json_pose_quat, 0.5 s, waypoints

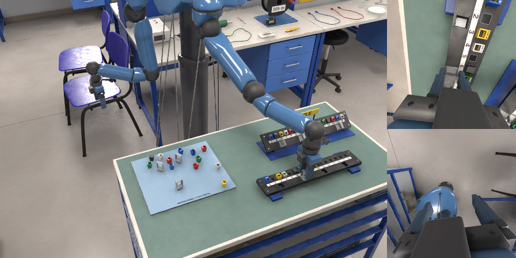R 271 -399 -6, 0 0 -100, -42 -91 0, 94. L 278 814 68, 0 0 -100, -57 -82 0, 31. Base. Camera 1400 1024 1148, -65 -44 -62, -55 84 -3
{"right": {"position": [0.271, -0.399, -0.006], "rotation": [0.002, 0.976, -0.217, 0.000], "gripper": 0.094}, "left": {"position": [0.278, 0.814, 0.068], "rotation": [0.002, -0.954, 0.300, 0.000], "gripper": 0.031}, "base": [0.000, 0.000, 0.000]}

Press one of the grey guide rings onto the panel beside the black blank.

{"right": {"position": [0.271, -0.400, -0.007], "rotation": [0.001, 0.976, -0.217, 0.000]}, "left": {"position": [0.278, 0.813, 0.068], "rotation": [0.003, -0.954, 0.300, 0.000], "gripper": 0.046}}
